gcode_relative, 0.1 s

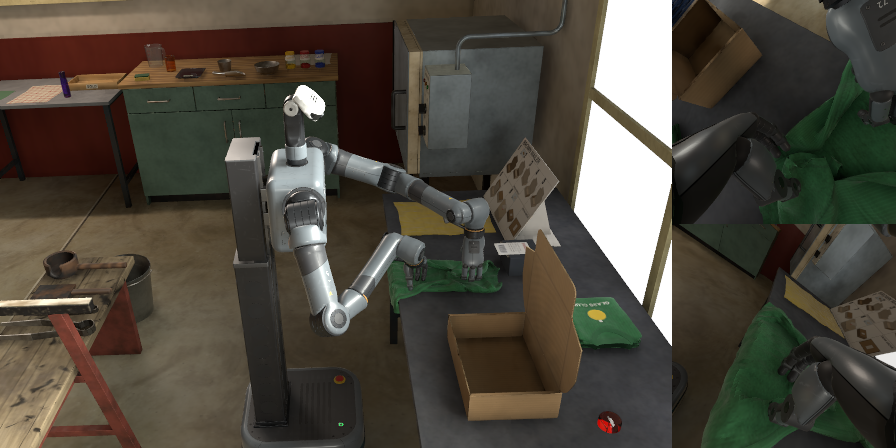R 408 -39 19, 1 2 -100, 32 95 2, 42, tips 17 18 123, 26 76 125, 6 76 125, -15 76 121. L 587 -42 63, 6 47 -88, 9 88 47, 41, tips 17 -18 123, 26 -75 125, 6 -76 125, -15 -76 121. Base. Camera 170 -1769 1210, 0 88 -48, 100 -2 -4

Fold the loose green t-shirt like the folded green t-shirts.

T1 G91 G1 X0.0 Y0.0 Z0.0 A0.0 B0.0 C0.0 S42.5
T2 G91 G1 X1.6 Y-0.5 Z0.3 A-2.2 B0.2 C3.1 S41.6
